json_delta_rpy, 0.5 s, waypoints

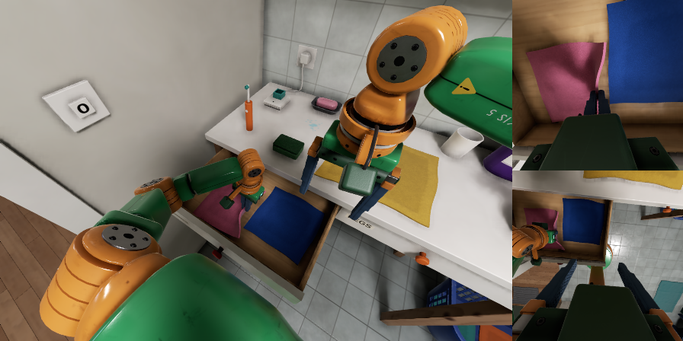R 328 32 1055, 0 0 -100, 0 -100 0, 80. L 350 236 785, 0 11 -99, -1 -99 -11, 3. Camera 117 44 1343, 53 35 -78, 55 -84 0

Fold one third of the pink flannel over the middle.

{"right": {"position": {"x": 0.1, "y": -0.4, "z": 0.0}, "rotation": {"roll": 0.0, "pitch": 0.0, "yaw": -0.1}}, "left": {"position": {"x": -0.1, "y": 34.2, "z": -5.9}, "rotation": {"roll": -12.5, "pitch": 0.4, "yaw": 0.7}, "grip": 0.00}}
